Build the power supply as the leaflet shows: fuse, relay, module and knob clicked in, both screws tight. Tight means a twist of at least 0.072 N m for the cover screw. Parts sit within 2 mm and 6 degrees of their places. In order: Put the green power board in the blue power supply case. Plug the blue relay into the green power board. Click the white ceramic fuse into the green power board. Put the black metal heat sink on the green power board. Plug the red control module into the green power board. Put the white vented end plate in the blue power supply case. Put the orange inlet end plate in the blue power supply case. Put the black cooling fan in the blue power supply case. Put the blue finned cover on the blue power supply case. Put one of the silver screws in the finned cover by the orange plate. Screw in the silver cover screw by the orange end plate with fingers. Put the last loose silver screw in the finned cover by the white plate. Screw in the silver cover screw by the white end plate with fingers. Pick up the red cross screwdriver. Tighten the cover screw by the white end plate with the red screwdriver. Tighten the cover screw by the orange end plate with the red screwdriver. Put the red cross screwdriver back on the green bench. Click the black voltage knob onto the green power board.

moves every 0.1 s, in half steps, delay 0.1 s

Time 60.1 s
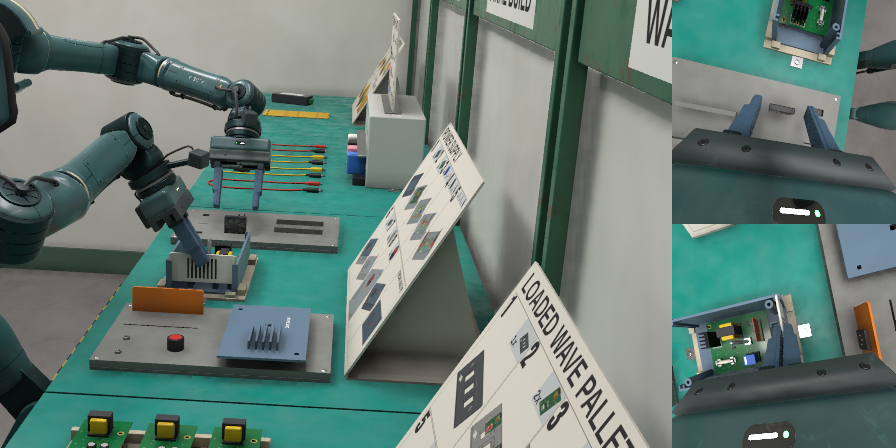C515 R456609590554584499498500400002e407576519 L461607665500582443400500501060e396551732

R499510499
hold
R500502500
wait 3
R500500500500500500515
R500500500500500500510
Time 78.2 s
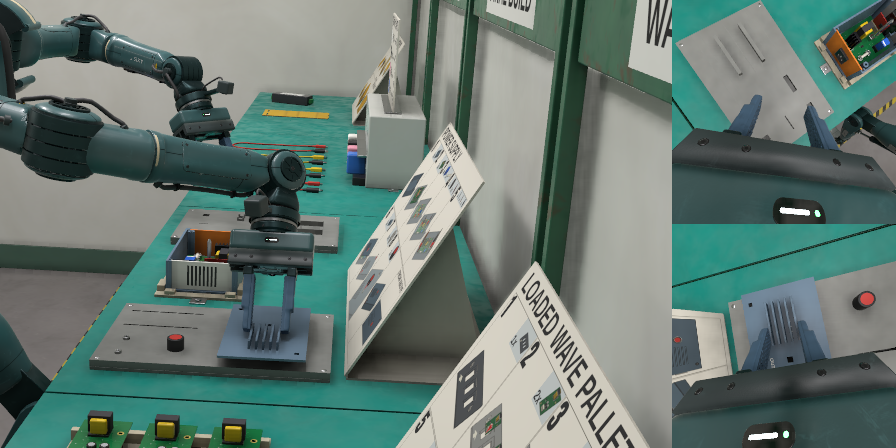C515 R484612534500582443400501502038e420552528 L452596680540582459428501430060e369543746

hold
R501478501500498500500
R500454506500494500500
R495434524500472500500
R488430543500448500500 L500500500
R484440557500434500500
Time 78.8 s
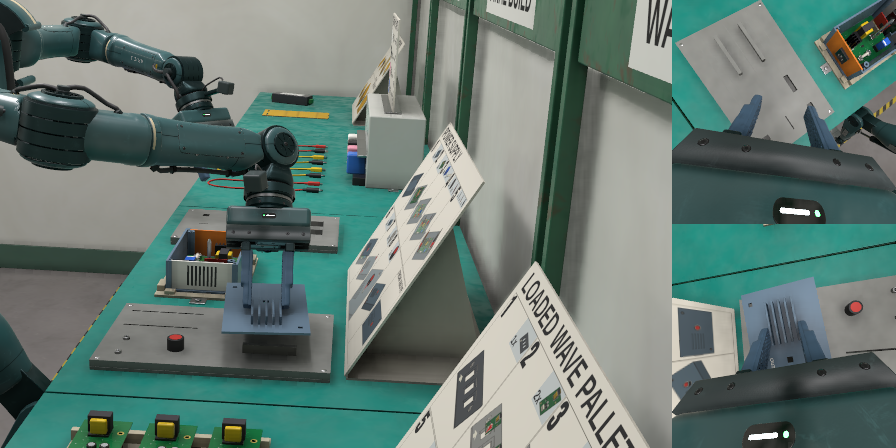C515 R483603538508582443401501488038e419548525 L452596680540582459428501431060e369543746

R484456560499430501500
R484468560499428501500
R484474560500428500500
R484478560500428500500
R486482562500428500500
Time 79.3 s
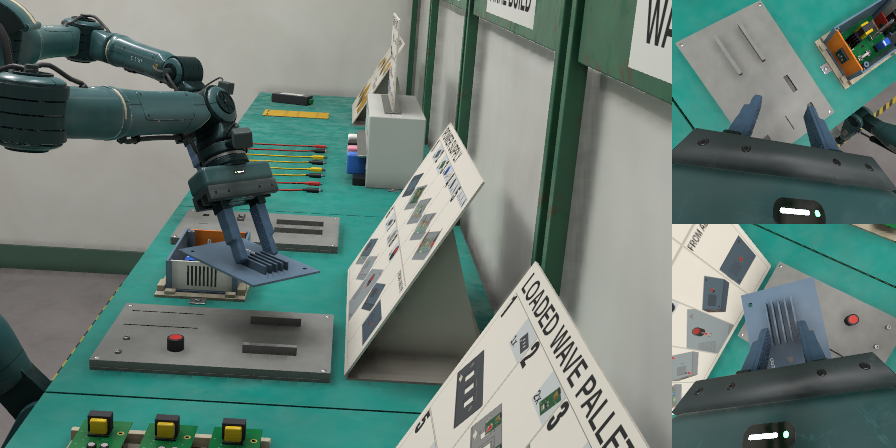C515 R478593553541581458428501431038e414542515 L452597680540582459428501431060e370543745

R487484560500428500500
R484486560500428500500e479486473
R484486560501428501500 Le501496501
R484488560501428501500
R484490560500428500500
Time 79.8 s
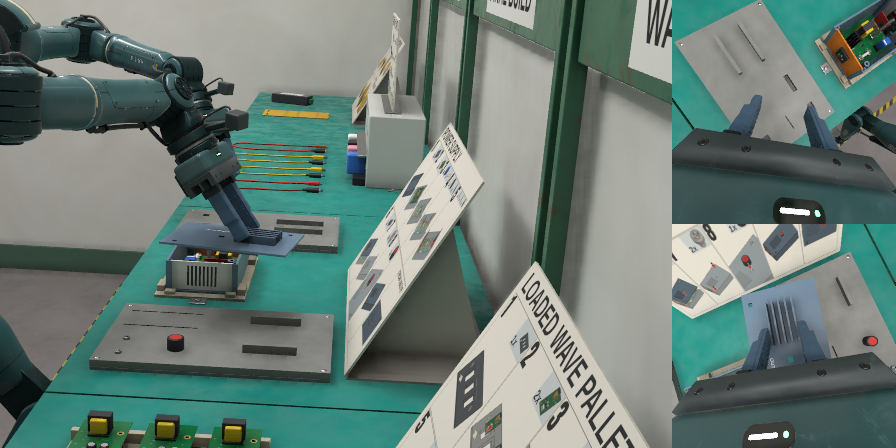C515 R474589569558581491485500401038e409538508 L452596680540582459428501431060e370543746

R483496561500428500500
R486494562500428500500
R484496560500428500500
R484500560500428500500
R484502560500426500500
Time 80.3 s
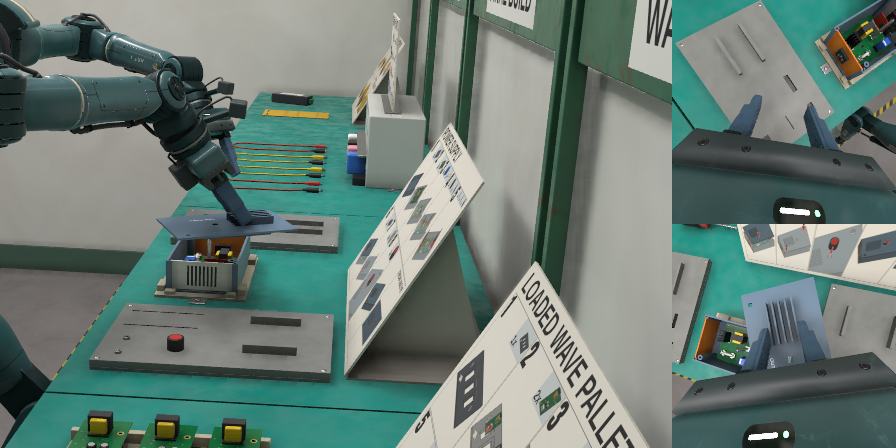C515 R469588585551581528549499413038e406539504 L452596680540582459428501430060e370542745

R483504561500426500500
R483506561500428500500
R483512561500428500500e528514534
R484518560500428500500e531520540
R485526554500432500500e533530548
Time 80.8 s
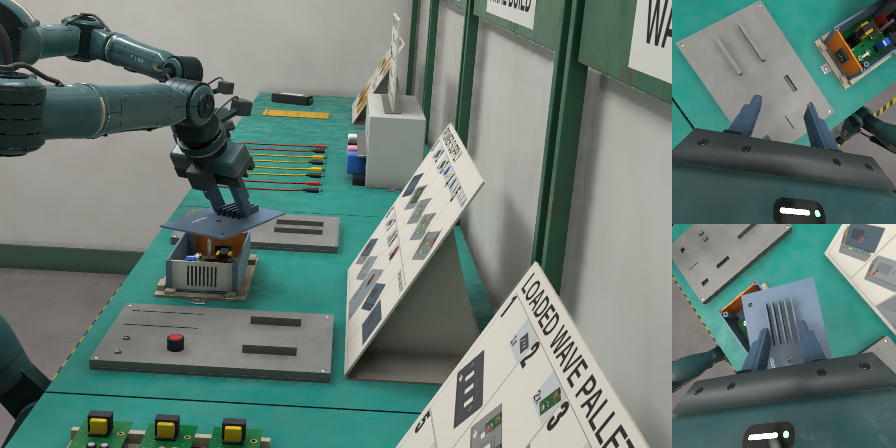C515 R465591602520582554594499466038e412542511 L452596680540582459428501430060e370542745

R485534549500440500500e530534548
R490536533501460499500e520528534
R494534517501478499500
R498518504
hold
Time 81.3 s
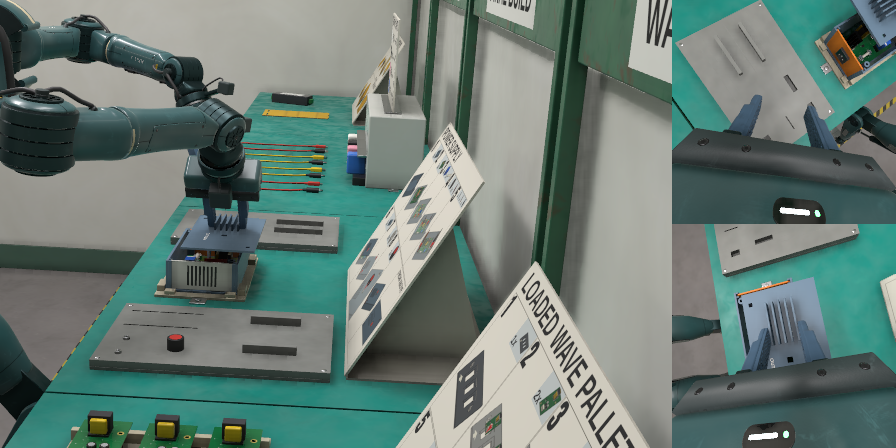C515 R462599610502582558600499498038e416549518 L452597680540582459428501430060e370543746

hold
hold
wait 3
R487500512
R475500526497500500500
R467498532
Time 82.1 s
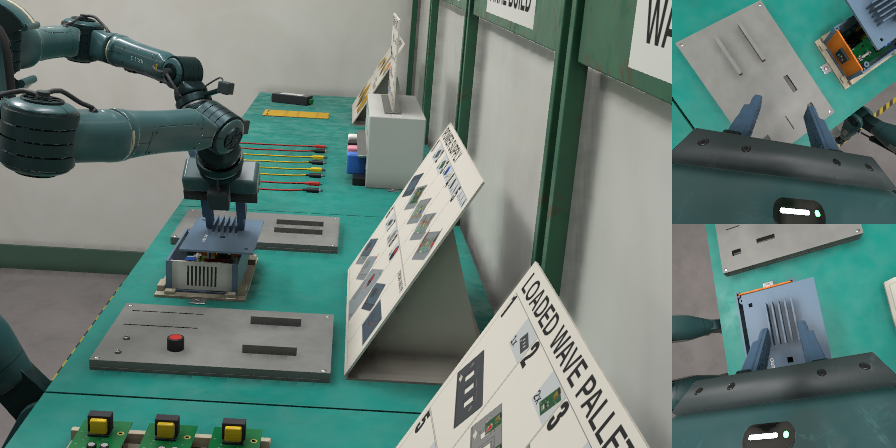C515 R460600612502582557600499497038e416549519 L452597680540582459428501430060e370543746

R470496530
R479498519
R493500507
R500508500
R500514500
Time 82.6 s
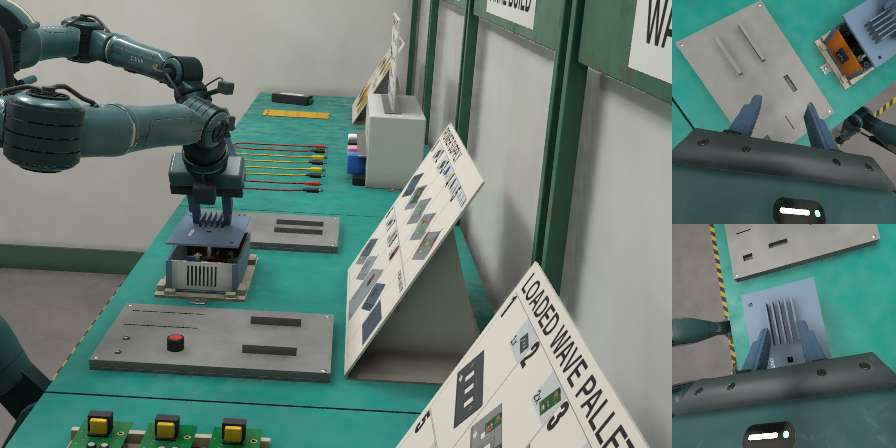C515 R455599616502583556600499497038e417548520 L452597680540582459428501430060e370543746

R500516500
R500514500
R500514500
R499514499
R499514499
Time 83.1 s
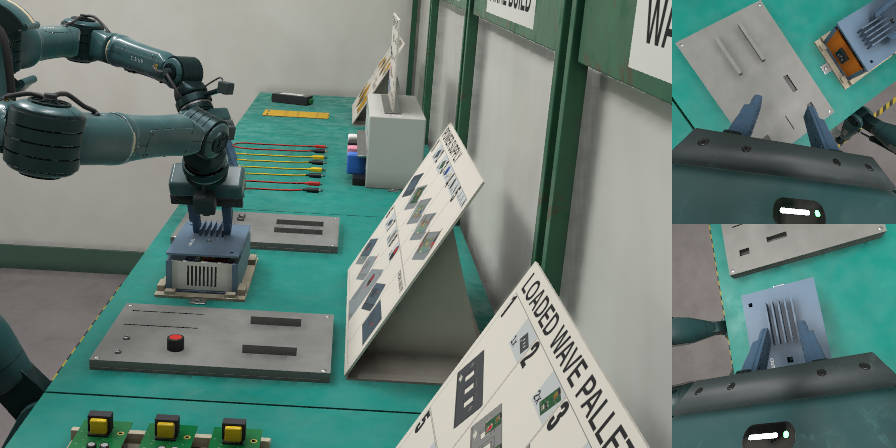C515 R456604616502582556600499497038e417550520 L452597680540582459428501430060e370543746

R501514499
hold
R500504500
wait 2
R500502500
R500502500499500501514
R500502500499500501507
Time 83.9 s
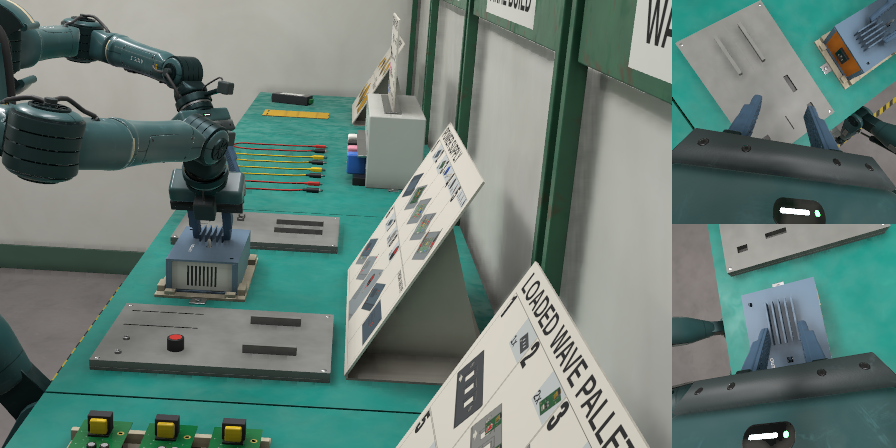C515 R456605616502582557600499497038e417552521 L452597680540582459428501430060e370543746

R500500500
hold
hold
hold
R499478496499498499500
R497456484496496498483
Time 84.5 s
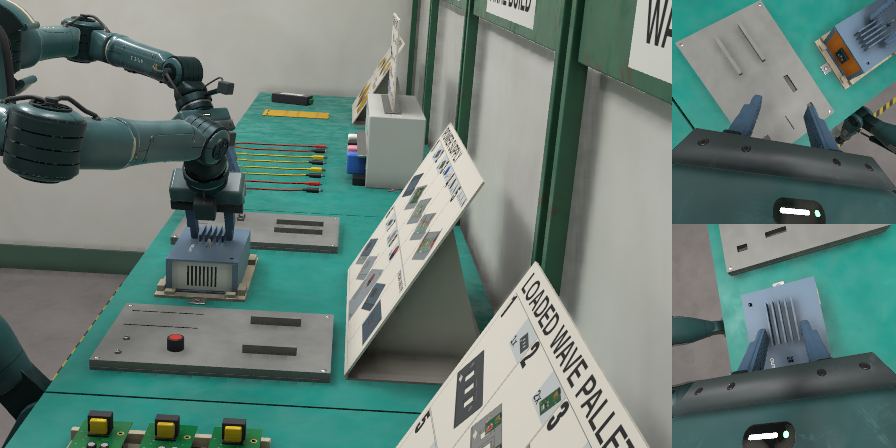C515 R456606616502583556600500497045e417551521 L452596680540582459428501430060e370543746

R487440447489488499500
R476444405482480500500
R472458377475474499500e465456443
R467478365470470497500e458462438
R466496361469468496500e451472439
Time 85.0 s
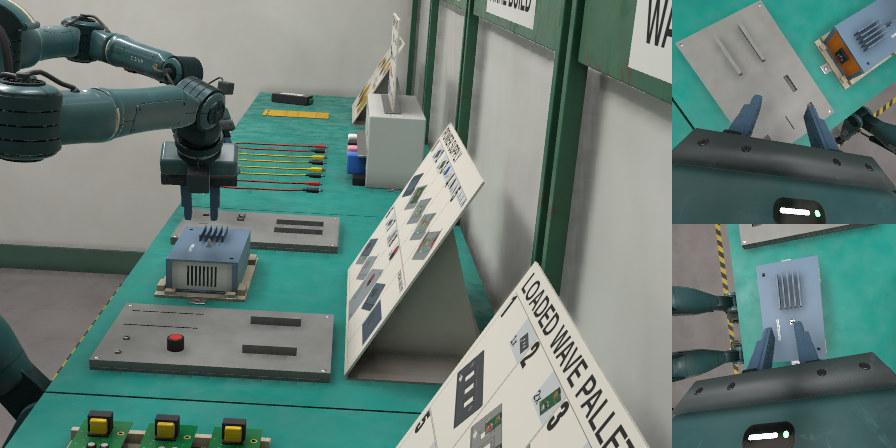C515 R452593599497589546599498510028e412543511 L452596680540582459428501431060e370542746

R465508359469468496500e446484441
R466518358469468493500e441486443
R465526359469470493500 Le500504500
R466536364471470491500
R468542370474470489500
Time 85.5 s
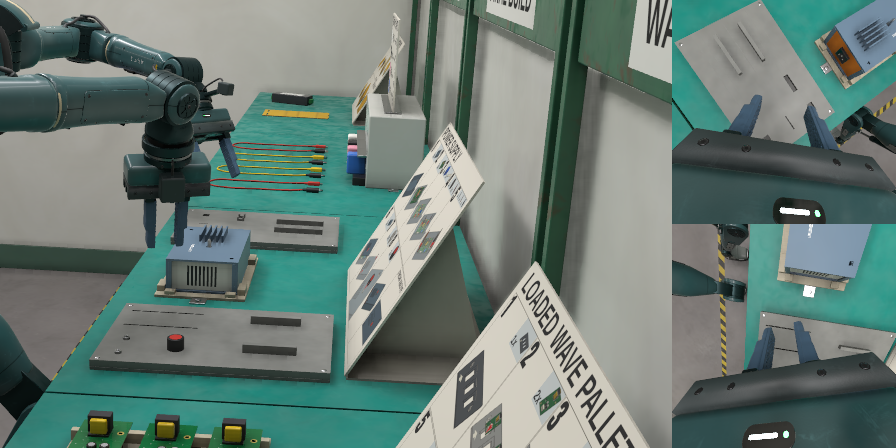C515 R443596560495599516592499539028e394537493 L452596680540582459428501430060e370542746

R470562384476474489500
R476566408482480492500
R484558444487488495500
R493542474
R499522493
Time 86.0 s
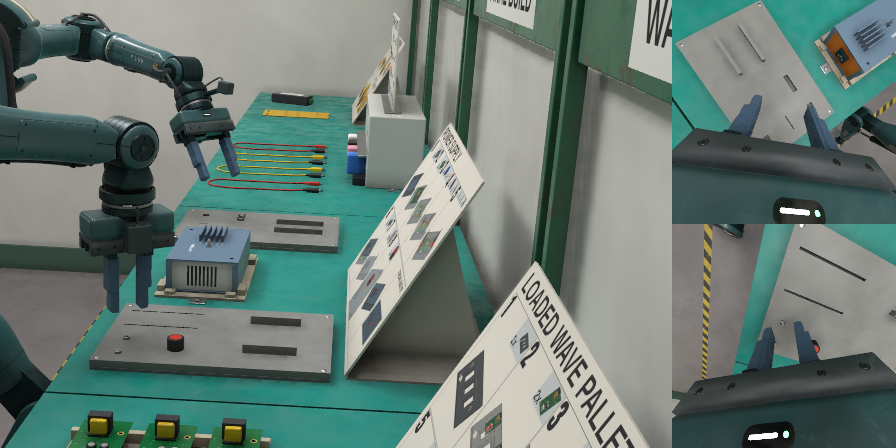C515 R437609537501600501584499555028e383541486 L452596680540582459428501431060e370542745

hold
hold
hold
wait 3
R501510501500498500490
R500520500
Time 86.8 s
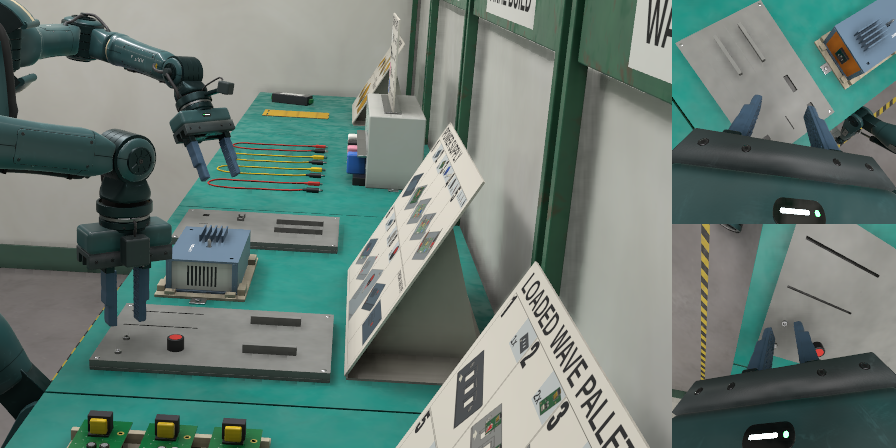C515 R437612536501600500583499555027e383542486 L452596680540582459428501430060e370542745

R500524500500500500500
R499522499
R500518500
R500512500
R500506500
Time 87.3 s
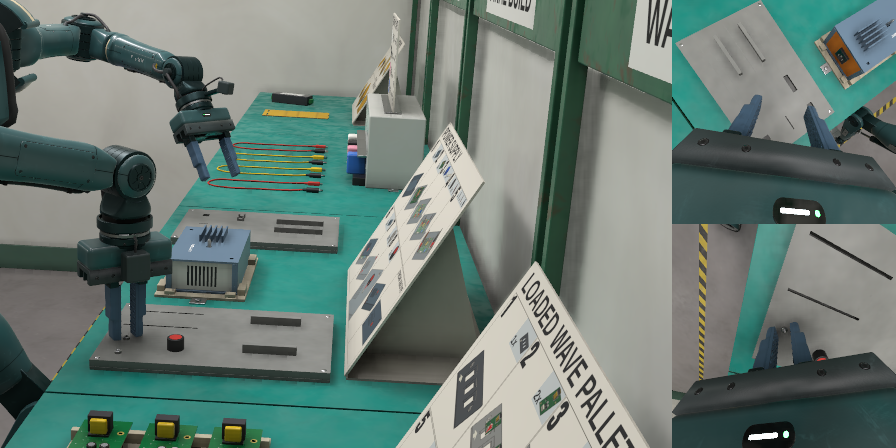C515 R438618536501600500583499556018e384544487 L452596680540582459428501430060e370542745

hold
hold
R500500500500500500482
hold
hold
hold
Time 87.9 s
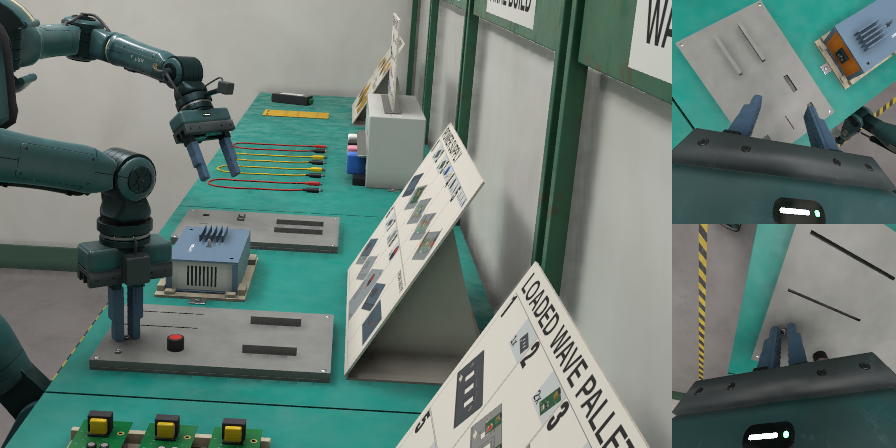C515 R437618536501600500583499556009e384544487 L452596680540582459428501430060e370542745

hold
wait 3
R500478500
R501454507500496500500
R505436541500480500500
R510436583500462500500
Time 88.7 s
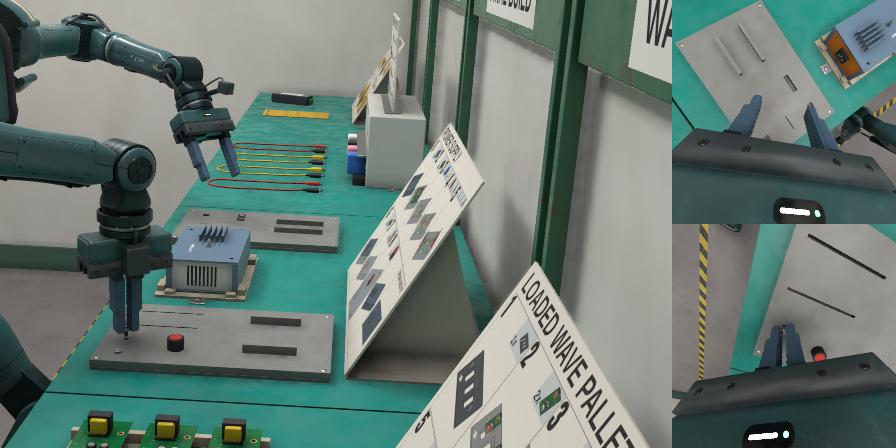C515 R437614536501600500583499556007e383542486 L452596680540582459428501431060e370542745

R513446613500448500500
R514460625500442500500e588480561
R512470629500440500500e591480574
R513476631500440500500e589482587
R513480631500438500500e583488595
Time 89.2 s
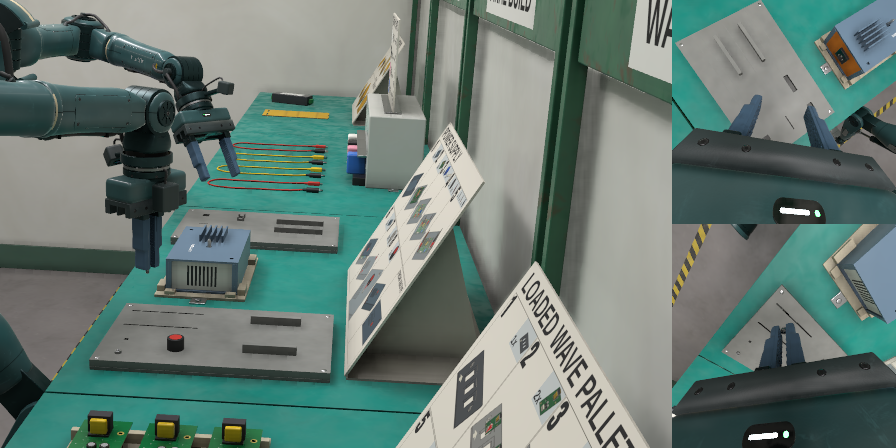C515 R440601564501600500550500587007e402538499 L452596680540582460428501430060e370542745

R513484631500438500500
R513488634501438499500
R513494634503438500500
R513498634503438500500
R513502631500438500500
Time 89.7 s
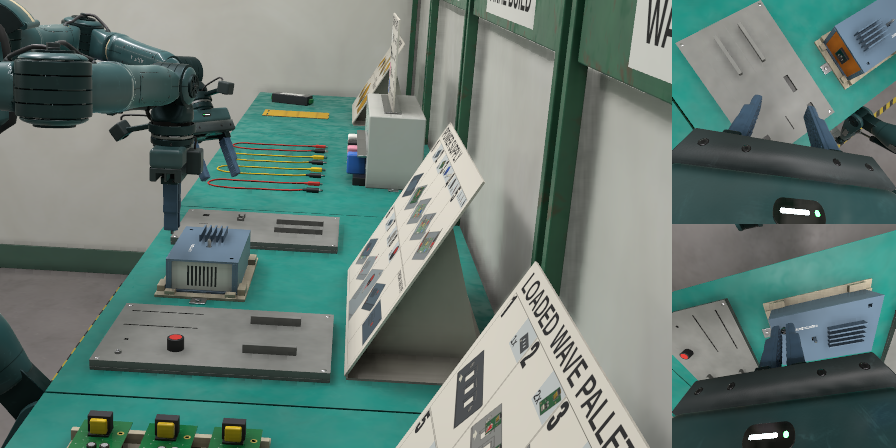C515 R443597602501600500490500600007e423537533 L452597680540582460428501430060e370542745

R512512621499442499500
R510520607501450499500
R508526571501466499500
R507526537501482499500
R505516512
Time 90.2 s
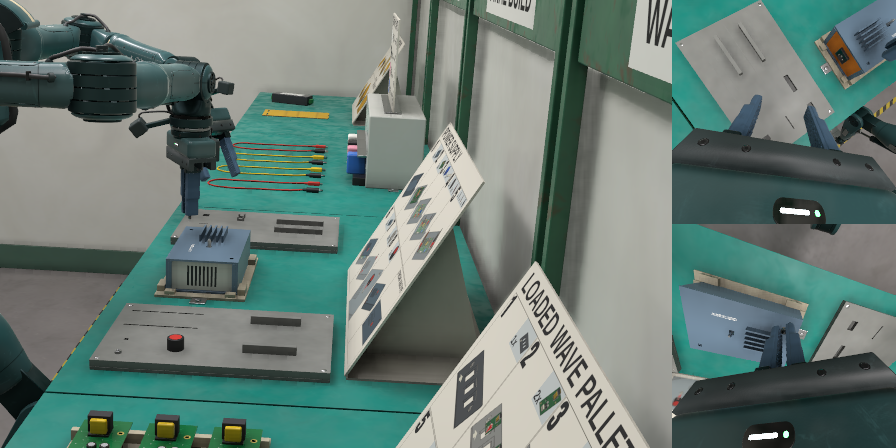C515 R445601627501600499451501587007e426540555 L452597680540582459428501430060e370542745

R501508501
hold
hold
hold
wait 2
R500506500
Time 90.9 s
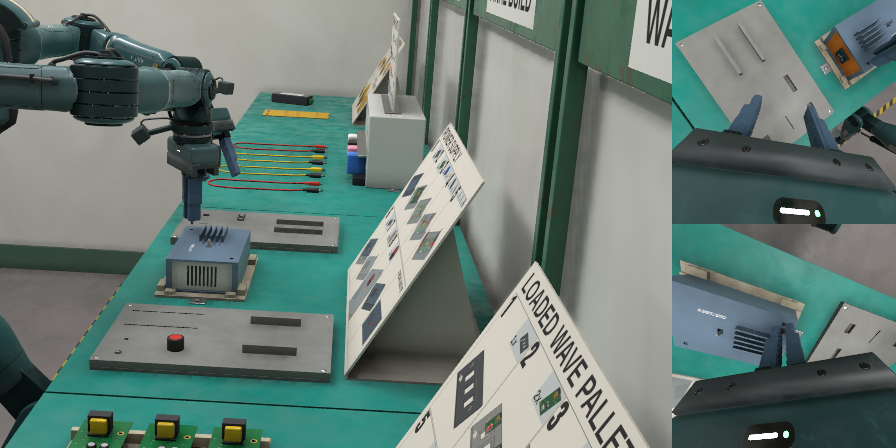C515 R445603629502600500449501586007e426541556 L452596680540582459428501430060e370542745

R500512500
R500516500
R500514500
R500512500
R500508500
